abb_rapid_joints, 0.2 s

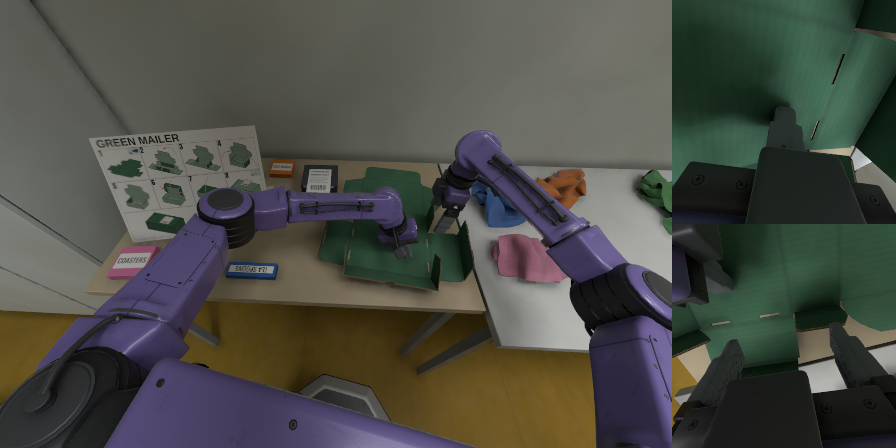R joints 79 27 107 67 -61 -118 -16, 615 -159 105, -1 5 -100, 100 6 -1, 94. L joints 81 11 81 74 -66 -61 78, 532 -100 16, 3 -46 -89, 5 -89 46, 0. Torso joints 707. Base. Head 13 52. Camera 121 18 617, 61 14 -78, 23 -97 0
T_ROB_R: MoveAbsJ [79.2,26.7,106.6,66.6,-61.2,-117.6,-15.9], vmax, fine, tool0;
T_ROB_R: g_MoveTo 93.8;
T_ROB_L: MoveAbsJ [81.4,11.5,81.1,74.0,-66.0,-61.5,78.4], vmax, fine, tool0;
T_ROB_L: g_MoveTo 0.0;
Set_torso [707.3];
Set_base [0.0,0.0,0.0];
Set_head [13.3,51.6];

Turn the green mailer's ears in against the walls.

T_ROB_R: MoveAbsJ [80.1,16.9,106.5,47.3,-66.5,-112.8,-27.8], vmax, fine, tool0;
T_ROB_R: g_MoveTo 94.0;
T_ROB_L: MoveAbsJ [80.6,10.7,80.7,72.7,-66.0,-61.6,77.9], vmax, fine, tool0;
T_ROB_L: g_MoveTo 0.4;
